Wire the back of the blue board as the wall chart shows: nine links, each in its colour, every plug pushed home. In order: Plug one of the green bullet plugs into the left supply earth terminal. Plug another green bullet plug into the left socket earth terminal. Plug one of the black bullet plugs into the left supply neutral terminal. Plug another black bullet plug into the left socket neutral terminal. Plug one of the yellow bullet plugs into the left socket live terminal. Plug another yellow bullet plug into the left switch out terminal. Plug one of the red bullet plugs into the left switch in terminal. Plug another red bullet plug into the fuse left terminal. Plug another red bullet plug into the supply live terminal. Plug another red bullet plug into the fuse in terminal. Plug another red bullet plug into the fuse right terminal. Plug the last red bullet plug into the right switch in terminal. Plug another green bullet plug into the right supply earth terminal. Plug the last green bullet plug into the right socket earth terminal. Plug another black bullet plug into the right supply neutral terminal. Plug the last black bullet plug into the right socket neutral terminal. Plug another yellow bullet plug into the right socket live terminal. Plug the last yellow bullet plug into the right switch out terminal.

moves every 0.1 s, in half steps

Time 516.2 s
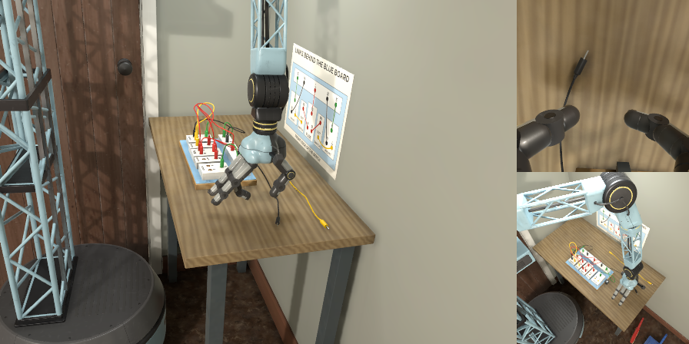C527 R510643497501600494405500468049t500462662i530624657m500534663r470619662e491463530

R506498499482508491500m500490498
R505498496479510492500t500503498m500490499
R505500496478510493500t500502501m500489500
R507500500476510492500t500504502m500495500e505506514
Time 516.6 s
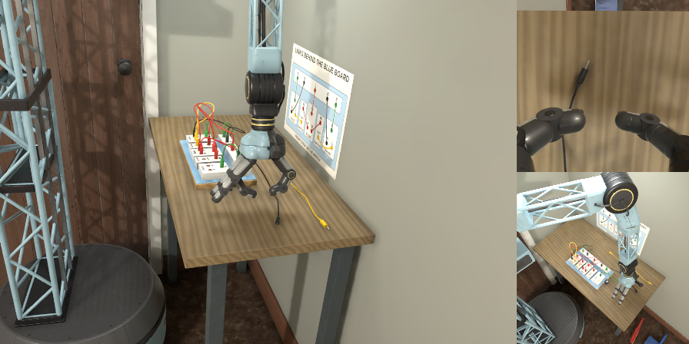C527 R511643496506598480403501474031t500468656i530624657m500523660r470619662e490462529

R510502500473512492500t500507501m500495500e510516530
R510502497472514491500t500510500m500497500e515520554
R512502497470514493500t500501500m500497499e517528570
R515502496469514494500t500504497i500496504m500490495r500503497e517534580
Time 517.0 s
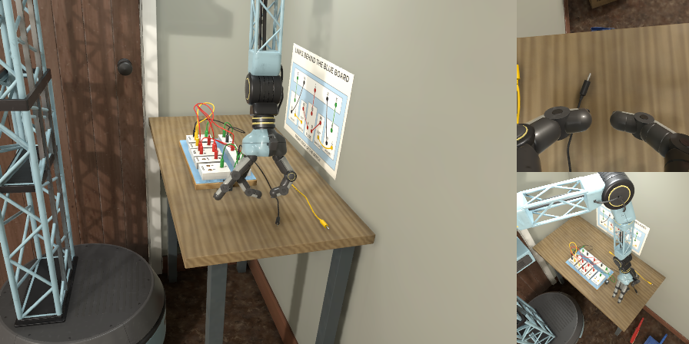C527 R513643495509591460401502483019t500476658i530624657m500518660r470619662e493465538

R515506494471512496500t500501500i500501500m500499500r500506495e516546579
R517508490472510497500t500504500m500501501
R517510490478510499500t500504501
R516510492482510501500t500504499i500499500m500496498r500502498
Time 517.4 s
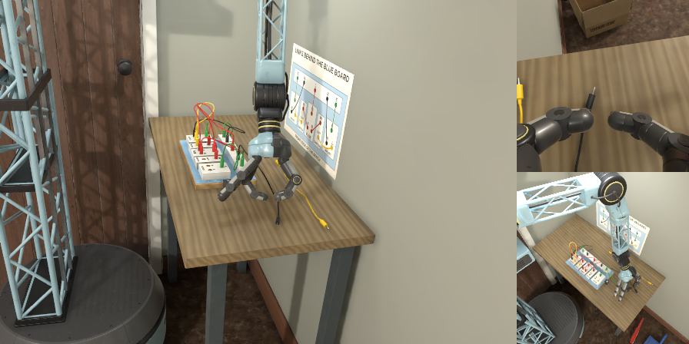C527 R517644493507582443400502491015t500478658i530624658m500516660r470623658e495474551

R515510494485510504500t500507496i500496504m500488493r500496503
R514512495488510506500t500501501i500502498m500501501r500501499e499532504
R512514494488512509500t500500501
R513512492490512510500i500504496
